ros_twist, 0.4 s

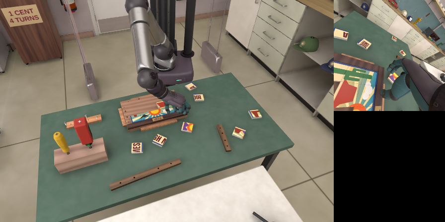R 489 54 911, -1 5 -100, 3 100 5, 58, tips 15 10 125, 24 84 125, 7 83 125, -10 41 66, -22 39 59. Base. Camera 1212 -4 1675, -69 1 -73, 2 100 0

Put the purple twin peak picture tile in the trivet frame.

twist: {linear: {x: 0.074, y: 0.070, z: -0.033}, angular: {x: -0.09, y: 0.01, z: -0.32}}
gripper: {position: 0.058}
thumb: {thumb_x: 0.000, thumb_y: 0.000, thumb_z: 0.000}
index: {index_x: 0.000, index_y: 0.000, index_z: 0.000}
middle: {middle_x: 0.000, middle_y: 0.000, middle_z: 0.000}
ring: {ring_x: 0.000, ring_y: 0.000, ring_z: 0.000}
little: {little_x: 0.000, little_y: 0.000, little_z: 0.000}
cmd_vel: {linear: {x: 0.000, y: 0.000}, angular: {z: 0.000}}
